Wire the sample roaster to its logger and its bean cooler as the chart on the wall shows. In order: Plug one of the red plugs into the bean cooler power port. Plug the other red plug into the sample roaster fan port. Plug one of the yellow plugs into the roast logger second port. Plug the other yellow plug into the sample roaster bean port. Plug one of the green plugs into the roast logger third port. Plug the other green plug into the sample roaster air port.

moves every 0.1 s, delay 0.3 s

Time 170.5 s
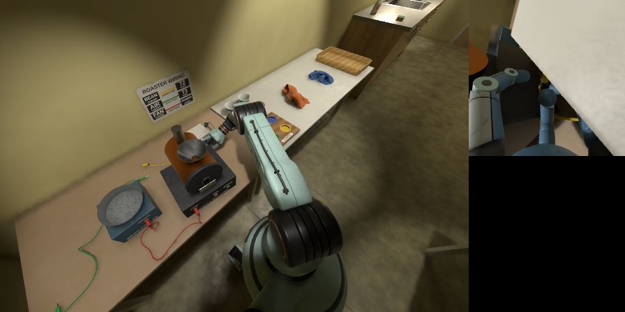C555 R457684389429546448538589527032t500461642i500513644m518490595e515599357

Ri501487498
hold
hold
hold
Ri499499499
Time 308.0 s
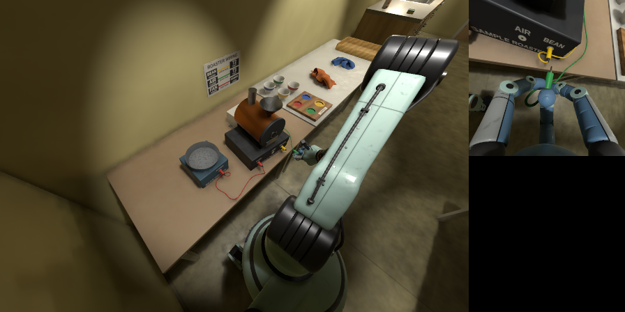C555 R581672370470572562590500543012t500490641i499511644m518490595e581543328

R480510504
R480509505500499500500
R483507506
R486506505
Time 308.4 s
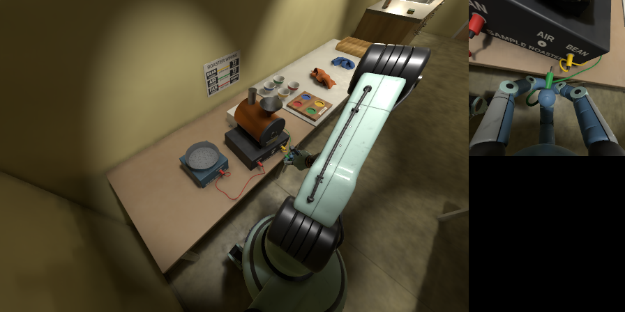C555 R571678370469573561589500545012t500490641i499511644m518490595e577548334

R492503503
hold
R500500500
hold
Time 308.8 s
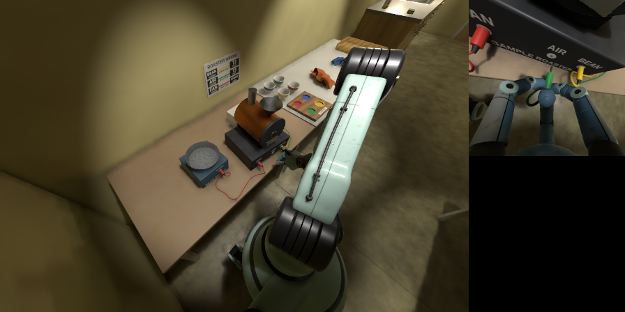C555 R564682372469573561589500546012t500490641i499511644m518490595e573550338

hold
R497502505501499501500
R494503509502498501500
R496502506
hold
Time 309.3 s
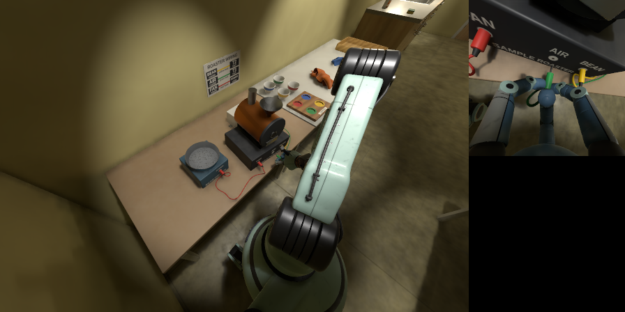C555 R564682373468572561589500546012t500490641i499511644m518490595e573551339

hold
R499501501501500501500
R498502503
R498501503
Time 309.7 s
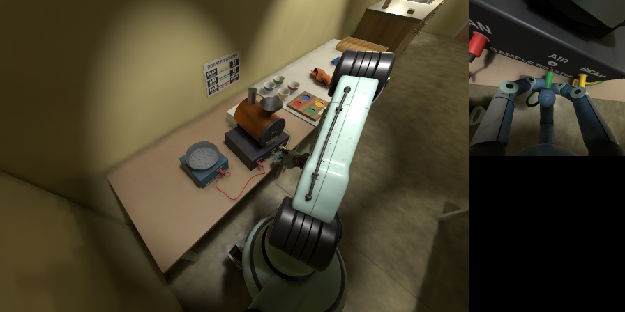C555 R562682375467571562588500547012t500490641i499511644m518490595e573552339

R498500503
hold
R499500502
hold
